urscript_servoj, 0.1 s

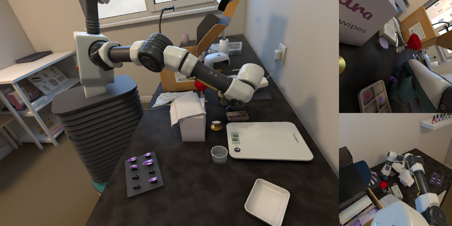R joints -46 113 47 5 86 20, 470 -564 750, 30 7 -95, -9 99 5, 8, tips 18 30 107, 18 64 108, 6 44 74, -9 40 65, -21 39 59. Torso joints 137. Base. Camera -5 -1059 1195, 31 78 -55, 88 -46 -16
servoj([-0.8103, 1.9758, 0.8123, 0.0959, 1.4986, 0.3470])
rq_move(233)
set_thumb([0.018, 0.030, 0.107])
set_index([0.018, 0.064, 0.108])
set_middle([0.006, 0.044, 0.074])
set_ring([-0.009, 0.040, 0.065])
set_little([-0.021, 0.039, 0.059])
set_torso([0.137])
set_base([0.000, 0.000, 0.0000])

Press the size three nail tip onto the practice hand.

servoj([-0.8095, 1.9753, 0.8130, 0.0950, 1.4978, 0.3473])
rq_move(234)
set_index([0.018, 0.062, 0.108])
set_ring([-0.010, 0.040, 0.066])
set_little([-0.021, 0.039, 0.060])
set_base([0.000, 0.000, 0.0003])
